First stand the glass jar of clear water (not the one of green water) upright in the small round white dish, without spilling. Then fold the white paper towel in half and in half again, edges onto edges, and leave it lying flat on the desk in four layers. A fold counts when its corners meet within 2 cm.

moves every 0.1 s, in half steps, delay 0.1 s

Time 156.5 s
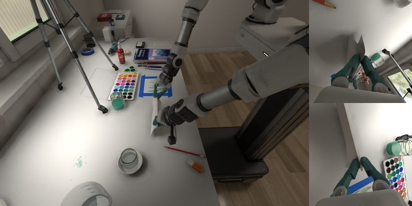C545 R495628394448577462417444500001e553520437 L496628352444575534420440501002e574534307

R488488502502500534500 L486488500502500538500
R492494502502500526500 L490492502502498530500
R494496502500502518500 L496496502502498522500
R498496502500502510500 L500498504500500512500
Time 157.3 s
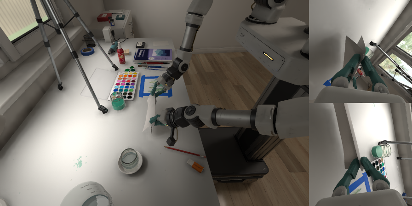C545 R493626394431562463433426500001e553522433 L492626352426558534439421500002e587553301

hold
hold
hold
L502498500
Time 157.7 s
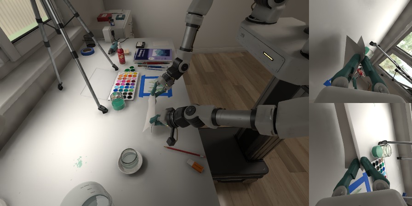C545 R493626394431562463433426500001e553522433 L493626352426558534439421500002e587553301

hold
hold
hold
hold
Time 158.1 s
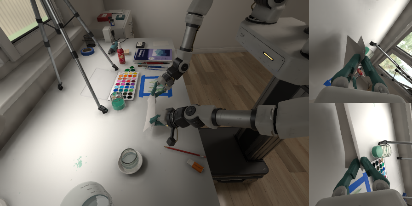C545 R493626394431563463433426500001e553522433 L493626352426558534439421500002e588553301

hold
hold
hold
hold
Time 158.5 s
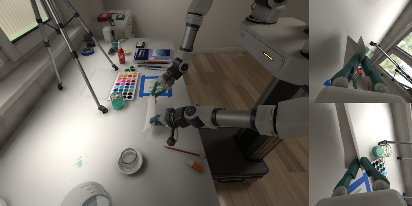C545 R493626394431563463433426500001e553522433 L493626352426558534439421500002e588553301

hold
hold
hold
hold
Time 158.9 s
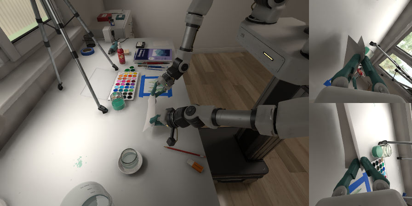C545 R493626394431563463433426500001e553522433 L493626352426558534439421500002e588553301

hold
hold
hold
hold
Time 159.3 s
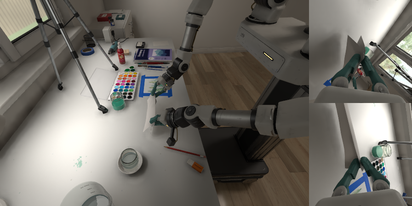C545 R493626394431563463433426500001e553522433 L493626352426558534439421500002e588553301

hold
hold
hold
hold
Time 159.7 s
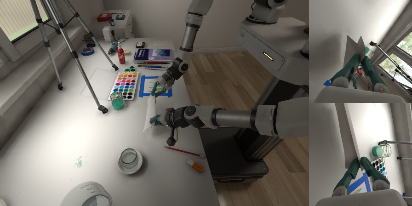C545 R493626394431562463433426500001e553522433 L493626352426558534439421500002e588553301

hold
hold
hold
hold
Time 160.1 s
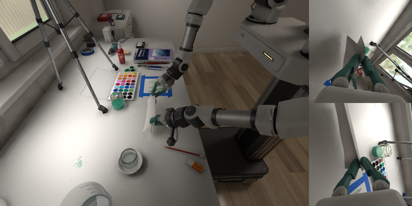C545 R493626394431563463433426500001e553522433 L493626352426558534439421500002e588553301

hold
hold
hold
hold
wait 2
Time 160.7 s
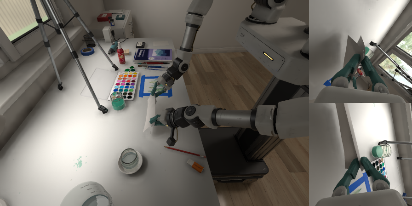C545 R493626394431562463433426500001e553522433 L493626352426558534439421500002e588553301

hold
hold
hold
hold
hold
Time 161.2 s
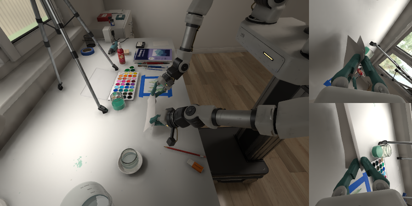C545 R493626394431562463433426500001e553522433 L493626352426558534439421500002e588553301

hold
hold
hold
hold
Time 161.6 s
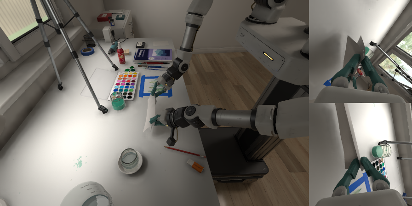C545 R493626394431562463433426500001e553522433 L493626352426558534439421500002e588553301

hold
R504508502 L504508502
R510520502 L510520502
R524532502 L522532502
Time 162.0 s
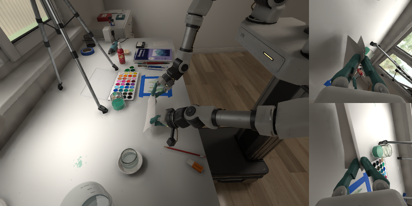C545 R493628394432563463433426500001e553523433 L493628352426558534439421500002e588555301

R538536500500500498500e498526504 L536536500500500498500
R558534500500500494500e498520504 L556534500500500496500
R570528501498500492500e500510498 L570528501500500492500
R570528501498500488500e500508496 L572528501500500490500
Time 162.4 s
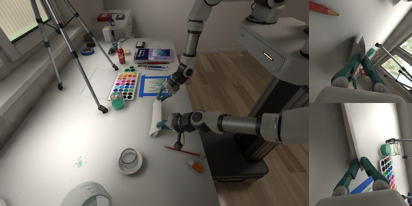C545 R504635394434565462430428500001e553527433 L503635352428560534436423500002e596560300

R562530502500500486500 L564532500500500488500
R550530502500500488500 L550532500500500488500
R540528502500500490500 L540528502500500492500
R530522500 L530520500498500494500
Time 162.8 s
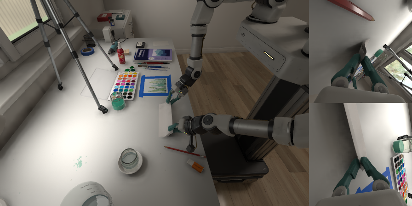C545 R514642394439570462425434500001e553529432 L514642352432565535431428499002e600561298

R522516502500500496500 L522516500
R514508502 L512508500500500498500
hold
hold
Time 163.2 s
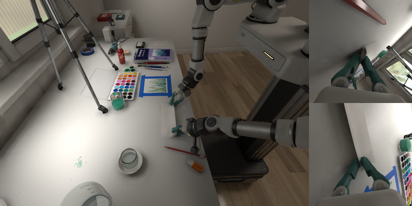C545 R517644394440571462423436500001e553531431 L517644352433566535430429500002e601561298

hold
hold
hold
hold
hold
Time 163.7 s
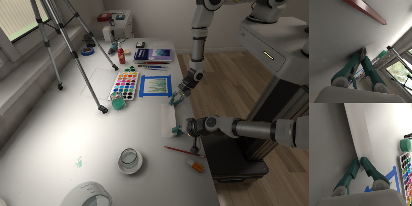C545 R517644394440571462423436500001e553531431 L517644352433566535430429500002e601561298

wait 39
R502496502500500500512
R502492502
hold
R502494502
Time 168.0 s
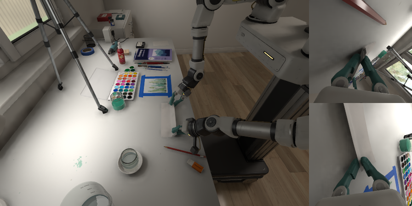C545 R517643394441571462423436500001e553530431 L517644352433566535430429500002e601561298

R510488508
R516478514500500498500
R516472512498498486500
R512470506496498474500
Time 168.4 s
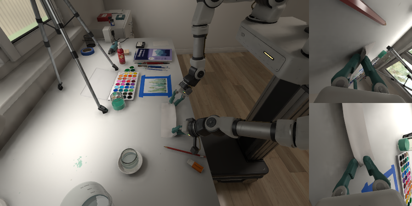C545 R519641396442572462422437500013e553525433 L517644352433566534430429500002e601561298

R506472496494498466500
R502476488492496464500
R494484478492496462500
R488488468494496462500
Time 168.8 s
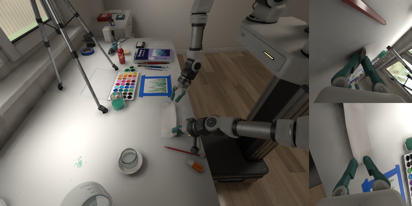C545 R520636394461582458410457500013e553519441 L517644352433566534430429500002e601561298

R480496452492498462500
R474500442492498464500
R474502438490498464500
R476500440490498466500
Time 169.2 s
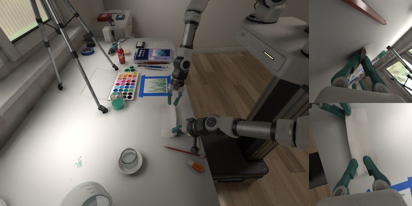C545 R516635384484587454402482500013e552528444 L517644352433566534430429500002e601561298

R480500454492500474500
R488500470496500482500
R496500484498500490500
hold
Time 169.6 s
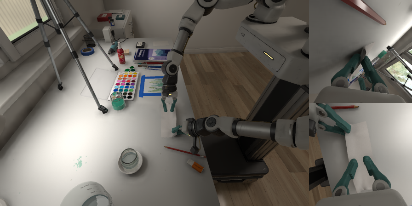C545 R512636375500587451400500500013e553537441 L517644352433566534430429500002e601561298

hold
hold
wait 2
R500498502
hold
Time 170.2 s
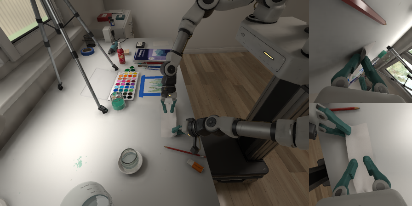C545 R512636374500587450400501500013e553537441 L517644352433566534430429500002e601561298

R500498502
hold
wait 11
R502500502498500500519
R502514502
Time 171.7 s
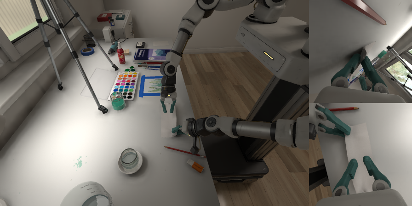C545 R512636374500587450400501500013e553538441 L517644352433566534430429500002e601561298

R502528500500500502500
R504536500
R504534500
R502528502
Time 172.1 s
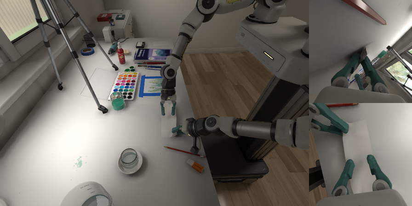C545 R512642374500587450400500500032e554544440 L517644352433566534430429500002e601561298

R502520502 L502496502498500500500
R502510502 L502492502490500500500
L502488504482500502500
L502484508474500504500
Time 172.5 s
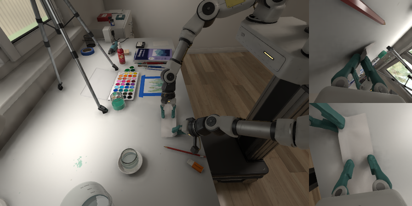C545 R512645374500587450400500500032e555547439 L517643352433567531430429503002e600559298

L500480508466502504500
L500476510462502504500
L500476510462502506500
L502478512464502508500
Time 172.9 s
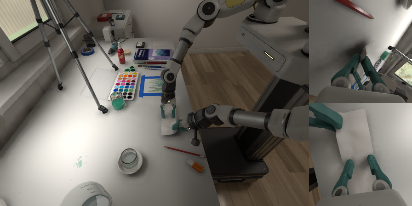C545 R512645374500587450400500500032e555547439 L517640354432571516432430521002e592554299

L502478512464502508500
L500476512462502508500
L500478514462504508500
L502480516464504508500
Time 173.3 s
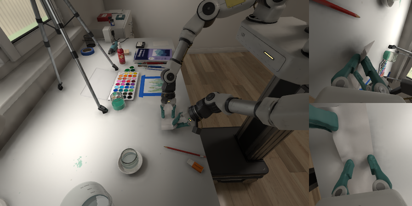C545 R512645374500587450400500500032e555547439 L517635356428570498436435540002e585552303

L502480518464506508500
L502480518464508510500
L500482516466510510500
L500484518466512512500
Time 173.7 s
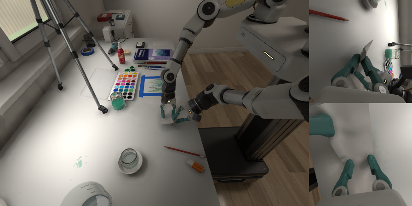C545 R512645374500587450400500500032e555547439 L517631359424563485442444559002e577551309

L502486518466512512500
L502486520466512510500
L502486520466514510500
L500488520468516508500
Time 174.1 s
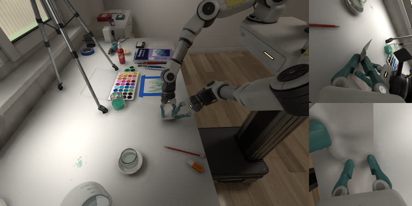C545 R512645374500587450400500500032e555547439 L517629363418553478452457576002e571551316

L500490520468516508500
L502490520468514508500
L502490522468514506500e482504530
L502492520472514504500
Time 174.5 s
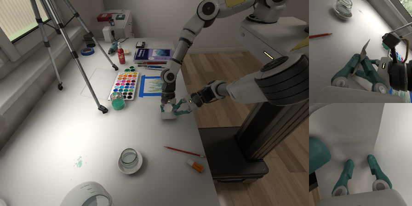C545 R512645374500587450400500500032e554547439 L517627367413543476463474589002e567551323

L502494514480510504500
L500496506488506504500
hold
hold
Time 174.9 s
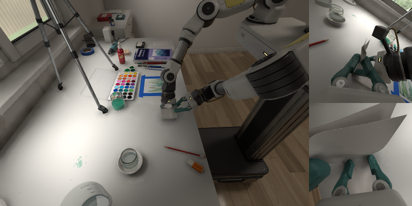C545 R512645374500587450400500500032e554547439 L517626369410538477469485594002e565551325

hold
hold
hold
hold
hold
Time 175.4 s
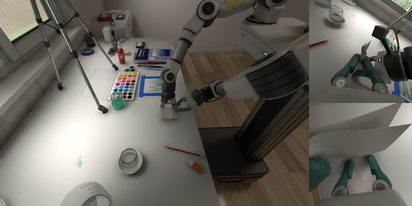C545 R512645374500587450400500500032e554547439 L517626369410538477469485594002e565551325

hold
hold
hold
hold
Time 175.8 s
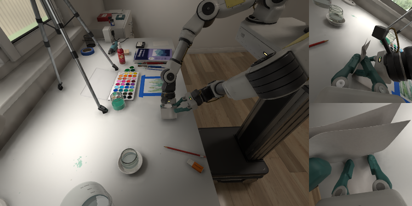C545 R512645374500587450400500500032e554547439 L517626369410538477469485594002e565551325

hold
hold
R502492514
R502480528
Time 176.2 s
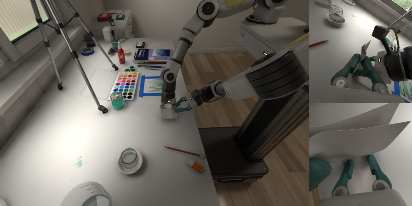C545 R512645375500587450400500500032e554546440 L517626369410538477469485594002e565551325

R500460546506500500500
R500446562516498500500 L504498502
R499436574522498500500 L504498506492506498500
R497432580526500500500 L504498512486514498500
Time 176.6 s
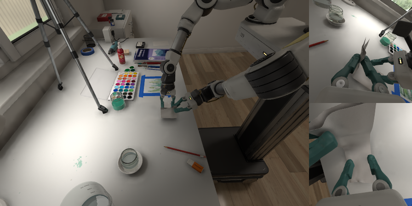C545 R511637385500590456400499500032e552537445 L517626369410538477470485594002e565551325

R497436578524500498500 L502498516480522498500
R498444568522500498500 L502498520474526498500
R498460550516500498500 L502498520470528498500
R500474532510500500500 L504498522472528498500
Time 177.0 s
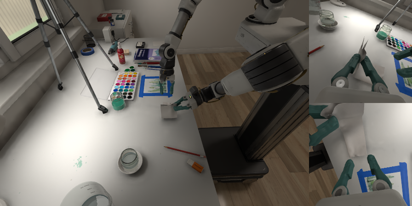C545 R510624400499596471400499500032e553517448 L517626373408536487487504599002e562547329

R502486516506500500500 L504500520472528496500
L504500520472528496500
R502498500 L504500520472528496500
L504502522472526496500e490480520
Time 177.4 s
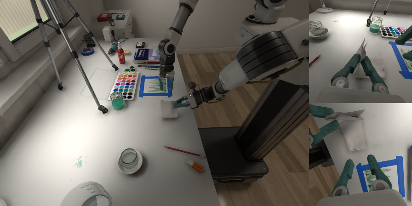C545 R510623402499597474400499500032e554515447 L517626378407537498508524597002e559542334

L504502522470526494500e492484520
L502504520470524492500
L502506520470524490500
L502506520468522490500
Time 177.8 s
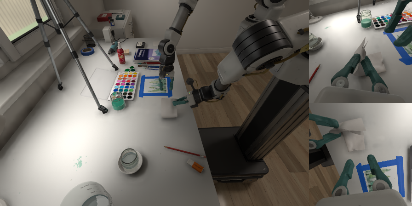C545 R510623402500597474400499500032e554515447 L517627382410543506526543586002e557538338

L504508520468522488500
L502508522468520488500
L502510520466518488500
L502512520466516488500
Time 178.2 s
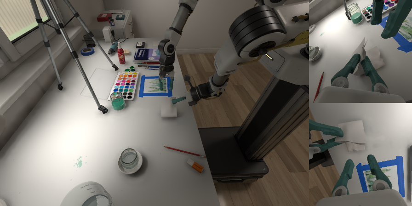C545 R510623402500597474400499500032e554515447 L518630386415552508542559569002e555533345

L504514518466514488500
L504516518464512488500
L502518516462510488500e500500546
L502518516462508488500e502506546
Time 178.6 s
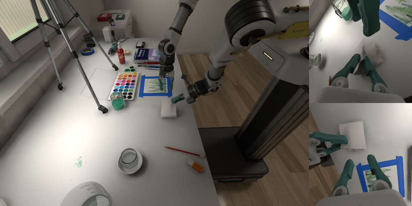C545 R510623402500597474400500500032e554515447 L518633390421561501553569548002e555531355

L502518514462506490500e502508548
Re502502494 L504520512462504490500e508512550
L502520510462502492500e508518550
R500496496 L502518508460502494500e512522552
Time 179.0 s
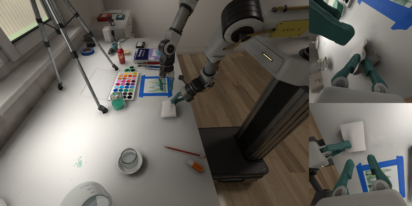C545 R510623402499597474400499500032e554514447 L517638393425565486560575526002e556534365

R504504482502500500500 L504522506460502494500e514530550
R504506466504500500500 L502520506462500494500e516532546
R504510442508500500500 L502518502468500496500e514534534
R505512420512500500500 L502512502474500498500
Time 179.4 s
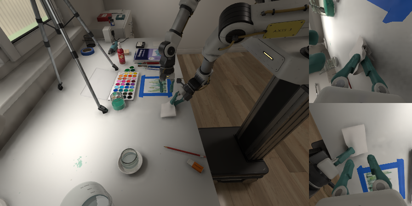C545 R510624396500597477400500500032e553516440 L518642394428562470564577505002e559540374

R507520404514500500500 L502506500
R509530406512500500500 L502502498496500500500
R506552432508500502500
R504572464504500502500 L502498500
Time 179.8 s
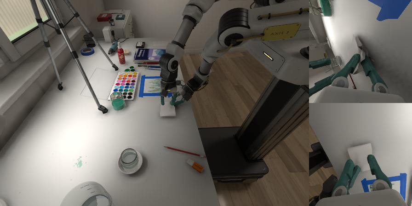C545 R512631378500599485400500500032e555526423 L518643394428560466564577500002e560542376

R502570490
R500556500
R500540502
R502530500
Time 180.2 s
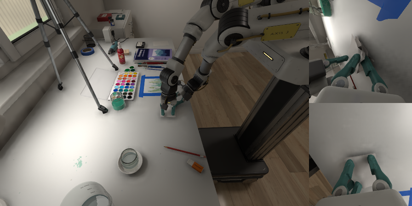C545 R511644377500599485400500500032e557539420 L518643394428560466564577500002e559542376

R502516500
hold
hold
R502502500
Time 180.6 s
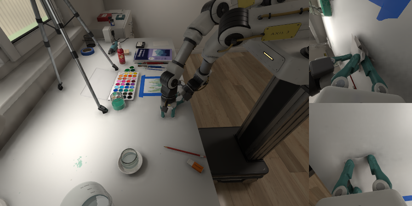C545 R511646377500599485400499500032e557541420 L518643394428560466564577500002e559542376

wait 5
L502494500500500500511
L502492500
hold
L500496502
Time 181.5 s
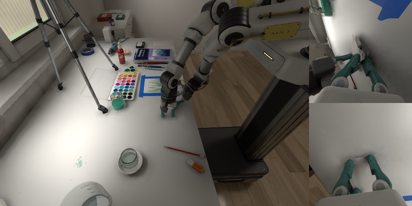C545 R511646377500599485400499500032e557541420 L518643394428560466564577500013e559541376

L500496500
L504496500
L514496502
L524492502
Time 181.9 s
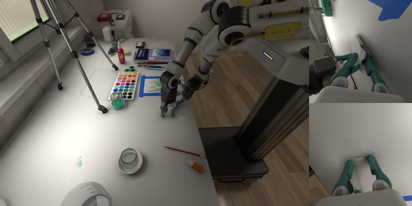C545 R511646377500599485400499500032e557541420 L519642394428560466564577500013e559541376

L534482500
R502498500 L542474494
R502484502 L544458482
R504470506 L542446470
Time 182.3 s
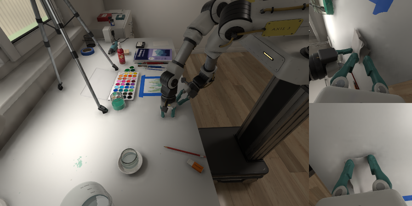C545 R511645377500599485400500500032e557540420 L526637393428560466564577500013e558535376

R508462528 L532440464
R512468550 L518444468e492452470
R510494552 L510456474e494462474
R508522538 L506470482
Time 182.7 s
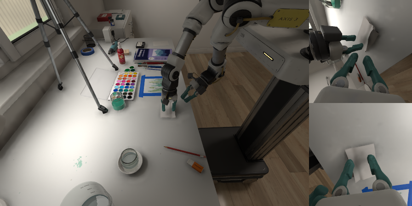C545 R513640384499599485400499500032e555530425 L531626387428561466564577500013e557524370

R506536518502500498500 L504484490
R504530506
R502506500
R502480504
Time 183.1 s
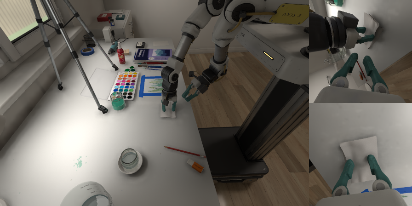C545 R513645387500599486400500500032e555535426 L532624385428560466564577500013e557523370

R500462516
R500460530
R498478544
R496502552
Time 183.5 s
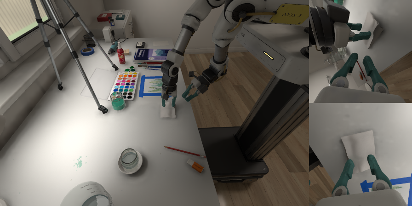C545 R513639392500599486400500500032e553527430 L532624385428560466564577500013e557523370

R496520540
R500528520
R502528504
R504522500
